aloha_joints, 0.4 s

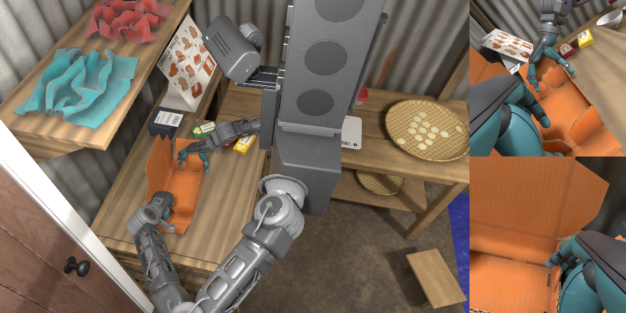R joints -14 32 -25 132 3 -57 56, 411 -119 52, 16 38 -91, 99 -12 12, 96, tips 15 -18 119, 22 99 126, 2 104 125, -12 98 121. L joints 62 62 -81 115 107 -45 -52, 421 125 123, 1 -18 -98, -3 98 -18, 22, tips 15 -21 124, 15 -73 125, 7 -44 75, -10 -41 66. Torso joints 746. Base. Camera 65 652 1216, 12 -59 -80, -98 -19 -2
[1.086, 1.086, -1.417, 2.005, 1.875, -0.794, -0.915, 0.23, 0.015, -0.021, 0.124, 0.015, -0.073, 0.125, 0.007, -0.044, 0.075, -0.010, -0.041, 0.066, -0.242, 0.552, -0.436, 2.300, 0.048, -1.003, 0.982, 1.00, 0.015, -0.018, 0.119, 0.022, 0.099, 0.126, 0.002, 0.104, 0.125, -0.012, 0.098, 0.121, 0.746, 0.000, 0.000, 0.000]

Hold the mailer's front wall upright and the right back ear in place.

[0.845, 1.297, -1.274, 1.858, 2.401, -0.877, -1.568, 0.23, 0.015, -0.021, 0.124, 0.015, -0.073, 0.125, 0.007, -0.044, 0.075, -0.010, -0.040, 0.067, -0.239, 0.549, -0.440, 2.293, 0.054, -1.007, 0.981, 1.00, 0.015, -0.018, 0.118, 0.021, 0.100, 0.126, 0.004, 0.100, 0.126, -0.013, 0.098, 0.121, 0.746, 0.000, 0.000, 0.000]
